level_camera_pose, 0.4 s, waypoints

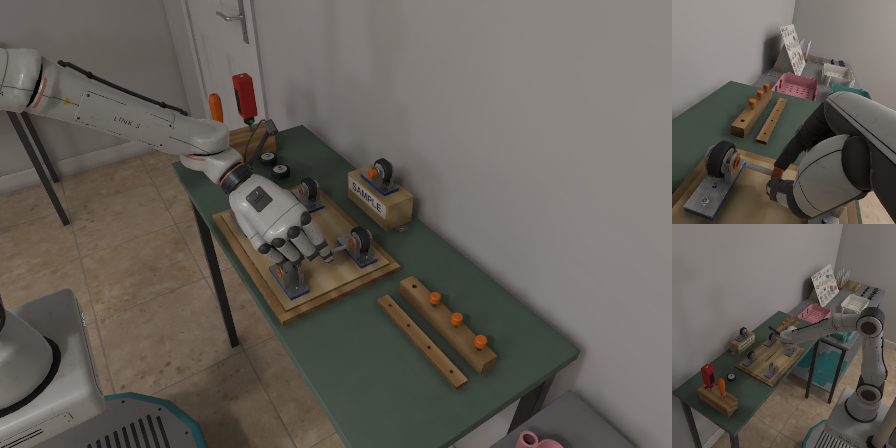R -47 596 664, 48 87 8, 47 -18 -86, 2, tips 22 50 176, 23 82 178, 9 64 90, -15 61 79, -31 59 72. Base. Camera 665, -2 62 78, 100 3 0
R488649416548587508547482414002t500500500i500500500m500500500r500500500l500500500 B500500500

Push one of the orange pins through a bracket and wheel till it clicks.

R489649417549587510550482415000t504528490i505469487r500500499l501500500
